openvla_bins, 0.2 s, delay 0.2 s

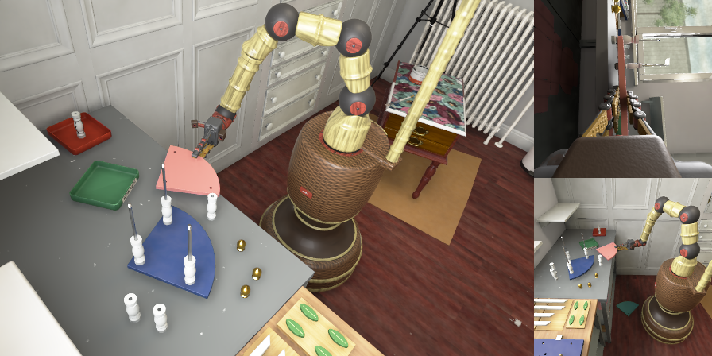R -235 -72 1221, -27 64 -72, 16 -71 -69, 12. Base. Camera 1628, 14 -70 -70

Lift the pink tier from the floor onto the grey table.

126 135 135 127 129 127 1 128 128 128
